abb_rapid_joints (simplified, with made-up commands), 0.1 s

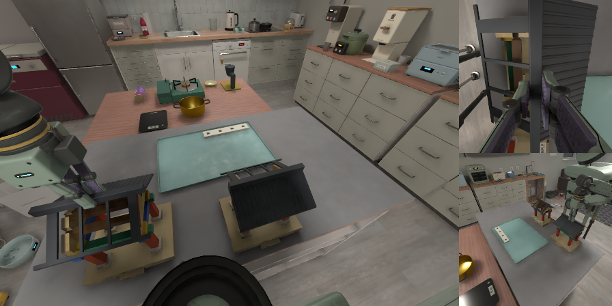R joints -105 111 55 121 53 106 -117, 484 192 1048, 1 1 -100, 100 -2 1, 13. Torso joints 605. Base. Camera 234 -25 1338, 68 -21 -70, -30 -95 0
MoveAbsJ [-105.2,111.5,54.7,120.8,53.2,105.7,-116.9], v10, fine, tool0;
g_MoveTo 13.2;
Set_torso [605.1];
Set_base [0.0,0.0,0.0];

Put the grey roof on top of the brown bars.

MoveAbsJ [-105.1,111.3,54.9,120.7,53.1,105.7,-116.8], v10, fine, tool0;
g_MoveTo 7.1;
Set_base [0.1,-0.1,0.0];
